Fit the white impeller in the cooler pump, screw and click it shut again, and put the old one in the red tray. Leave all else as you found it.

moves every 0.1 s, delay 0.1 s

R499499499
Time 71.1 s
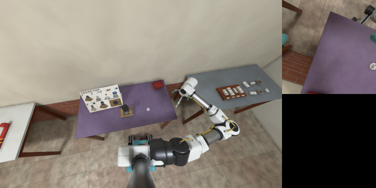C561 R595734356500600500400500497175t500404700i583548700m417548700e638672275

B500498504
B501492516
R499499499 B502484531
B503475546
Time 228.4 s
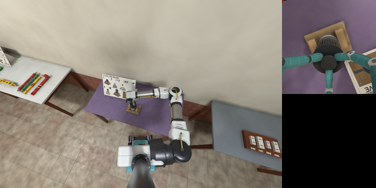C561 R477759359500600500461500592026t500480698i516509699m483510699e565670337

R499507499
R499507499
R499507499
hold
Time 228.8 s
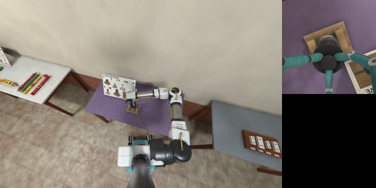C561 R477760359500600500461500592025t500480698i516509699m483510699e565671337

hold
R499499499
hold
hold
hold
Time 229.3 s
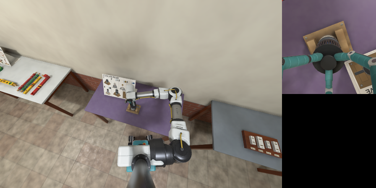C561 R477760359500600500461500592025t500480698i515509699m483509699e564671337

hold
hold
R499498498
R499496498
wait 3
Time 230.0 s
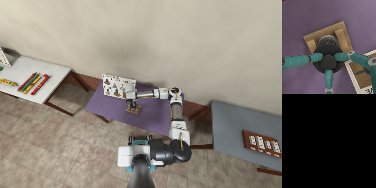C561 R477760358500600500461500592026t500480698i516509699m483510699e565671336

R499497498t500509497i487493495m514492495
R499499498500499500500t500500499i500500501m500500501
Rt500499500i501500500m499500500
R499498499500500500500t500499500i501500500m499501500
Rt500498500i501501499m499501499
R499496499t500497500i502501499m499501499
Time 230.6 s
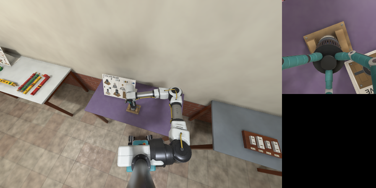C561 R477760358500600500461500592031t500477698i518510700m481511700e565671337

R500492499t500491501i509505500m493504500
R500485499t500486501i514508500m488507500
R500475498t500484500i516509500m485508500
R500464496t500490500
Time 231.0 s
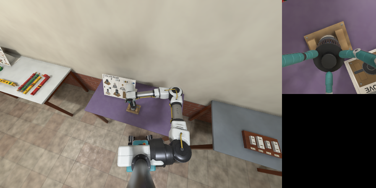C561 R477757358500600500461500592060t500463699i531518699m469518699e565670337

R504454490i505503500m495503500
R509448482e515470500
R516451472e524473497
R521459464e528477495
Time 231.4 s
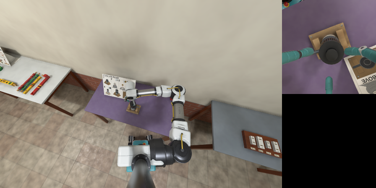C561 R479742355500600501461499592070t500458699i536521699m465521699e570662337

R523471461e530486493
R523481462e527490493
R520489466
R517494471
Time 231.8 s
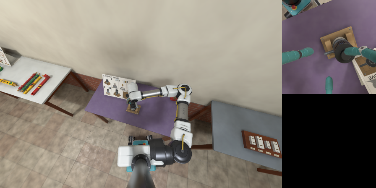C561 R486735344499600501461499592070t500458699i536521699m465521699e578658335

R512496477
R508498484
R504499490
hold
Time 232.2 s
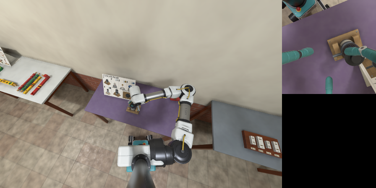C561 R490734338500600500461499592070t500458699i536521699m465521699e581657334

R500499497
hold
hold
hold
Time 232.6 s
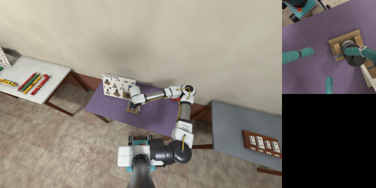C561 R490734337500600500461500592070t500458699i536521699m465521699e581657334

hold
hold
hold
hold
